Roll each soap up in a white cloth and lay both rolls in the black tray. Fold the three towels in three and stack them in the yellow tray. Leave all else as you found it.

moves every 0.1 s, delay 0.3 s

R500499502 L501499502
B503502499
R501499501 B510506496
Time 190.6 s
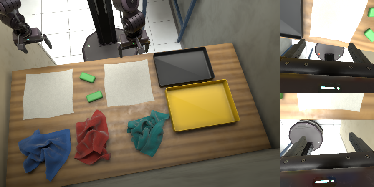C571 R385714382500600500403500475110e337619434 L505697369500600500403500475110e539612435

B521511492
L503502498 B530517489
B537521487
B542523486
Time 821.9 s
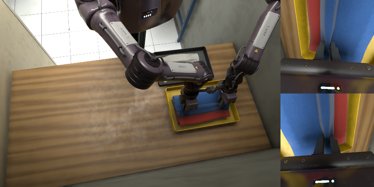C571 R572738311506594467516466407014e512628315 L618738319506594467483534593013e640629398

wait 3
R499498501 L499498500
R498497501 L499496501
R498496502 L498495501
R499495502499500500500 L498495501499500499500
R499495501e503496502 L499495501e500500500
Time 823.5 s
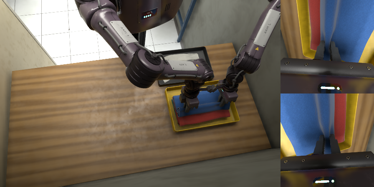C571 R572736311506594466516466407014e512626315 L618736319507594466484534592013e640628399

hold
hold
hold
hold
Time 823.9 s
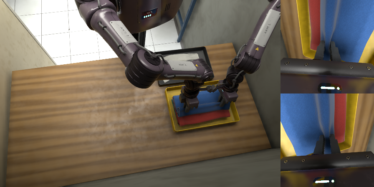C571 R572736311506594466516466407014e512626315 L618736319506594466484534593013e640628399

hold
hold
hold
hold
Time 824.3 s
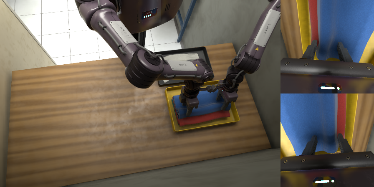C571 R572736311506594466516466407052e512626315 L618736319506594466484534592052e640628399

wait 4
R498497501501500500500 L499497501501500500500
R498494501502500501500 L499493502502500501500
R498489501505500501500 L498488502505501501500
R499484501507500501500 L498485502507501501500
R498481500509500502500 L499481500509500502500
R498479499510500502500 L499479499511500502500
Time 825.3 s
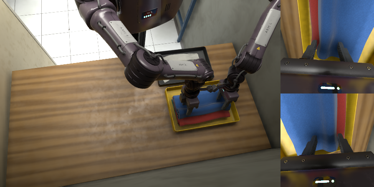C571 R572733312506595470516470406052e510624314 L618733320505595470484530594052e640626398

R499480499510500502500 L499480498510500502500
R499484499509500502500 L499483499509500502500
R500488499507500501500 L499488500507500501500
R499492499504500501500 L499493500504500500500
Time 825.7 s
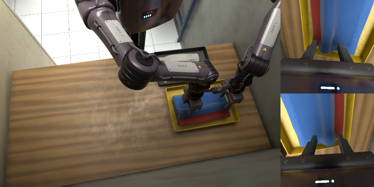C571 R572725311503599484517484403052e506620311 L618725319502599484483516597052e637622393

L499496500
hold
L499499501500500500500
L499499501
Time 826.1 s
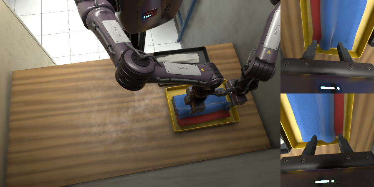C571 R572721311501600491517491402052e505619311 L618721319501600491483509598052e635620390

R499500501500500500473 L498500501501500500473
R499501499502500500500 L498502499502500500500
R499504497504500500500 L499504497504500501500
R500509494508500501500 L500508495508500502500
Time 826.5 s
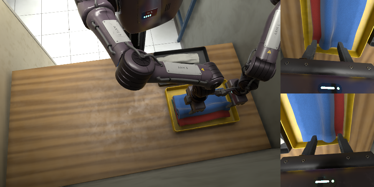C571 R572721311501600491517491402052e505619311 L618721319501600492483509598052e635620389

R501513492511500502500e509512505 L500513493511500502500
R501517490514500503500 L501517490514500502500e467511455
R501518488515500503500 L501518490516500502500e455518449
R501516490514500502500 L500516491514499502500e451525454
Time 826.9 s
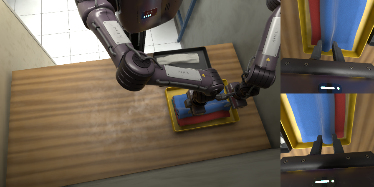C571 R573725308499600503517503402025e506623311 L618725316499600503483497599025e630622380

R501513492512500502500 L499514494512499502500e445530460
R500509495508500501500 L500509496508500501500e449529469
R500504498505500500500 L499503496504500500500e458525480
R499501500 L498499498e474517489
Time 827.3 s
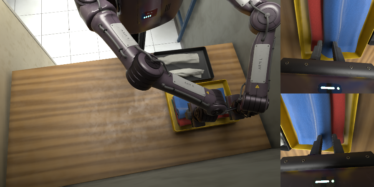C571 R574733304496597523517523404025e512629315 L619733313495597523483476596025e615629365

L498498501500500500500e487510495
L499499504e495504498
R497499501
hold
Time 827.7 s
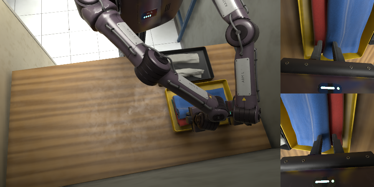C571 R575735302495596529517530406025e519635321 L619735310494595529483470594025e599638357

hold
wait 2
R496499502
hold
R497499502
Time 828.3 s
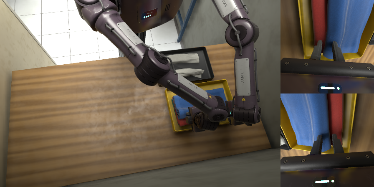C571 R575735302495596529517529406025e519635321 L619735310495595529483470594025e599637357

hold
hold
R497500502 L498500504
R497501503 L498501504
R497503503 L498503505
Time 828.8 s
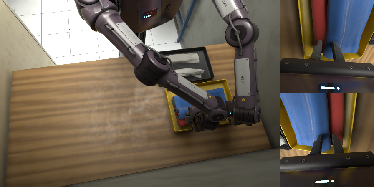C571 R574735302495596529517529406025e518635321 L619735310495595529483470594025e599637357

R497504503 L497505505
R497506504 L497506506
R497506504 L498506506
R496506504 L498506506
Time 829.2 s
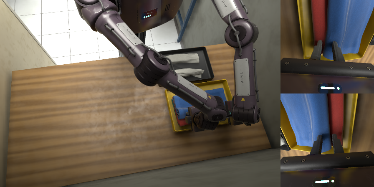C571 R574736303495596529517529406025e518636321 L619737310494595529483470594025e599639357

R497506503 L497506506499501499500
R497505503500501501500 L497504505
R497504504 L499503505500500500500
L498503505
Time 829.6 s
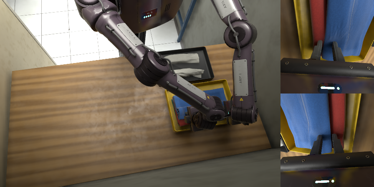C571 R574739304495596529517529406025e519638322 L618740311495596529484471594025e600640357

R497501502 L498501504500500500497
L498500504500500500490
L498500504500500500490
L498499503499500500490
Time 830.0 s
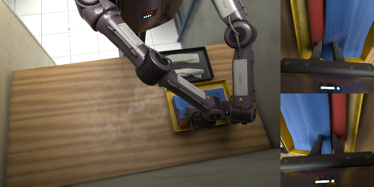C571 R574741304494596529516530406025e520640323 L618741312495596529484471594025e599641357

hold
hold
L499500504500500500509
hold
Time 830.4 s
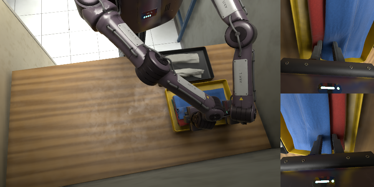C571 R574741304494596529516530406025e520640323 L618741312495596529484471594019e600641358

hold
L498499503500500499500
hold
hold
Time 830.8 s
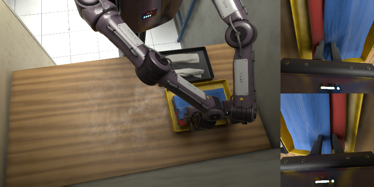C571 R574741304494596529516530406025e520640323 L618741312495596529484471594018e600641358

R497499502500500499497 L499499504500500500497
R497499502500500499496
L498500503
hold
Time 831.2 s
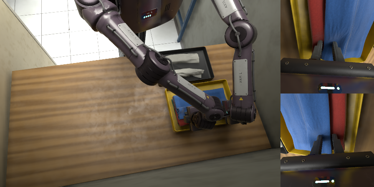C571 R574741304495596529516530406025e520640323 L618741312495596529484471594025e600641358

L498499503500500500497
R498500502499500500497
L498500504499500500497
R497499502500500500497
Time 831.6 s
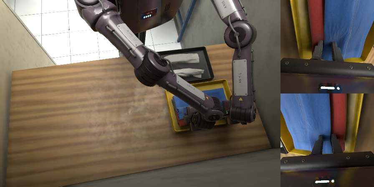C571 R574741304495596529516530406021e519639322 L618741312495596529484471594019e599641357

L499499503500500500497
R498499501500500500497
L498499503500500499497
R497500502500500500497
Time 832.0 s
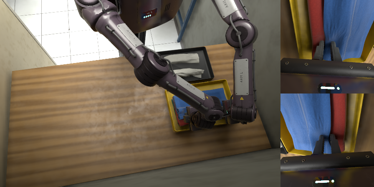C571 R574741304495596529516529406015e519639322 L618741312495596529484471594014e601640358

L499499504500500500497
R497499502500500500497
L498499503
hold
